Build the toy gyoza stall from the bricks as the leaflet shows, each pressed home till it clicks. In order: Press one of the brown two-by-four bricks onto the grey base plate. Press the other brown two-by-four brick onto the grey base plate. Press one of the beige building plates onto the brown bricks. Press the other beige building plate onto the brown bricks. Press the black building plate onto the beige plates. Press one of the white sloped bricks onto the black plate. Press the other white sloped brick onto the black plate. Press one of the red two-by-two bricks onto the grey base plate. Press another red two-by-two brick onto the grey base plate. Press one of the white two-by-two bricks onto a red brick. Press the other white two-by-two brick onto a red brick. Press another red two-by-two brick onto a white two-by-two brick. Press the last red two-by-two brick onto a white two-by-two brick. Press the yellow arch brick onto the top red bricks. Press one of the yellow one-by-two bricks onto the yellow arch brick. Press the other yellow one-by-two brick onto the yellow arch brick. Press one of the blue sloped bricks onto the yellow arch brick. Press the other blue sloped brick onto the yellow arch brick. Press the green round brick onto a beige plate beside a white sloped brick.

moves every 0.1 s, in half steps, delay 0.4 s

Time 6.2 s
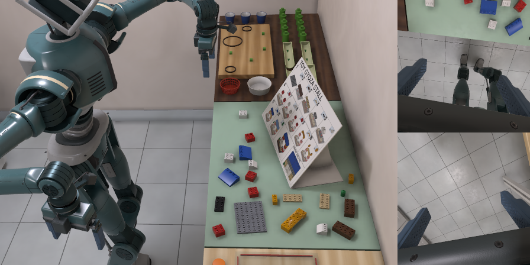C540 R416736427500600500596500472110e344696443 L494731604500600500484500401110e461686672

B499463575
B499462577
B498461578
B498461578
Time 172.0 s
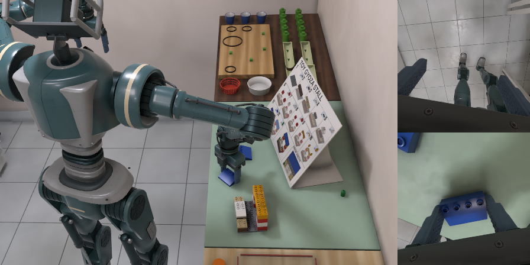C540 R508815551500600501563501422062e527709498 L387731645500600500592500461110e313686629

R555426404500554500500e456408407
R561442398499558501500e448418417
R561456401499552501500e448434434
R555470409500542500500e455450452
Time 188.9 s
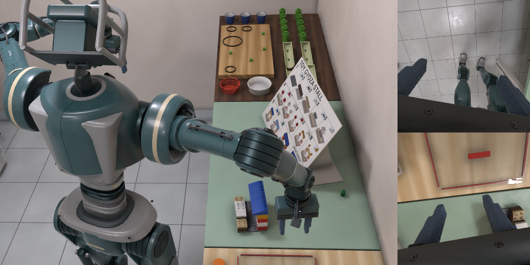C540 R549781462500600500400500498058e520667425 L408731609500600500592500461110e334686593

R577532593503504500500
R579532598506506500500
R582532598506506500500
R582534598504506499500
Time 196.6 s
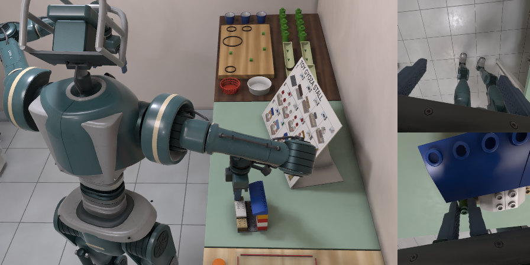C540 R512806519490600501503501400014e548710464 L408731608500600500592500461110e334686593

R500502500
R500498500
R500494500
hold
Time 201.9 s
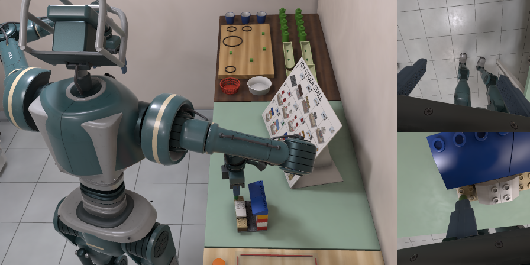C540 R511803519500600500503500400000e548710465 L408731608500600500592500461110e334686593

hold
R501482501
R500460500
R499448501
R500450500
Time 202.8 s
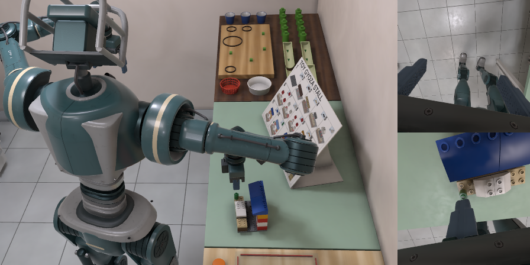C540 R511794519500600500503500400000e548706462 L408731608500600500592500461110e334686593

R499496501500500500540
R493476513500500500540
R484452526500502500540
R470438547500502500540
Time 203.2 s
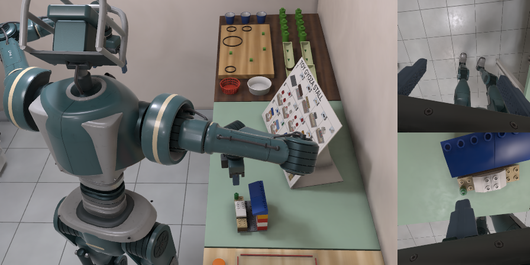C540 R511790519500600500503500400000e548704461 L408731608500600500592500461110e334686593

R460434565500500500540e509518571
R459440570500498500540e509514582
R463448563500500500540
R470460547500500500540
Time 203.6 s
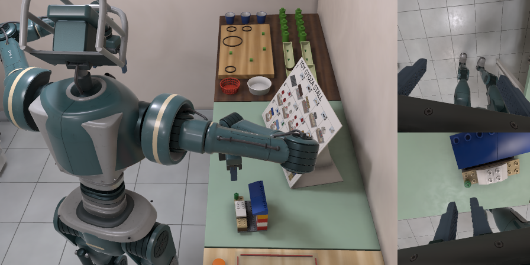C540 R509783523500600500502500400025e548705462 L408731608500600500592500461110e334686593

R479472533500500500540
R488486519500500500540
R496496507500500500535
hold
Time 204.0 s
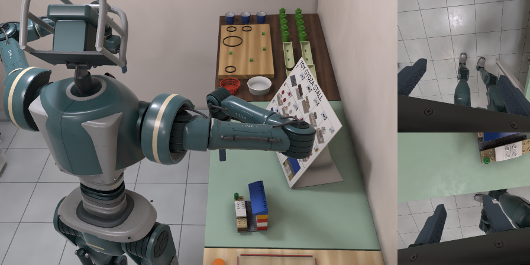C540 R501770537500600500502500400061e550708479 L408731608500600500592500461110e334686593

hold
hold
hold
hold
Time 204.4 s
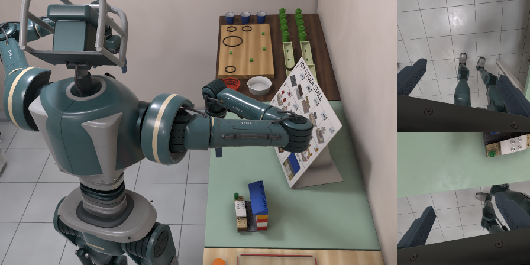C540 R498767541501600500502500400097e550709486 L408731608500600500592500461110e334686593

hold
hold
hold
hold
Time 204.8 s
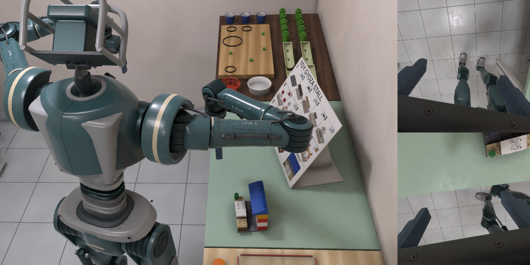C540 R498767541500600500502500400110e550709486 L408731608500600500592500461110e334686593

hold
hold
hold
hold
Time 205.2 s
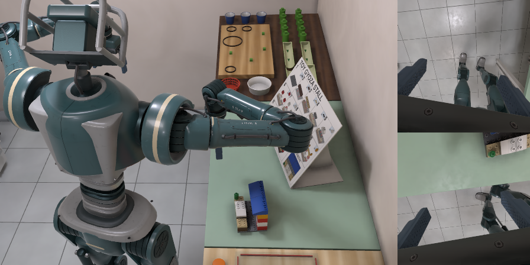C540 R498767541500600500502500400110e550709485 L408731608500600500592500461110e334686593

hold
hold
hold
hold
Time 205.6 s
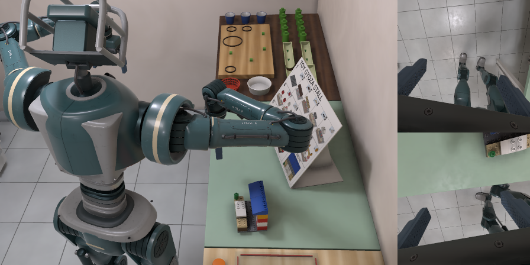C540 R498767541500600500502500400110e550709485 L408731608500600500592500461110e334686593

done
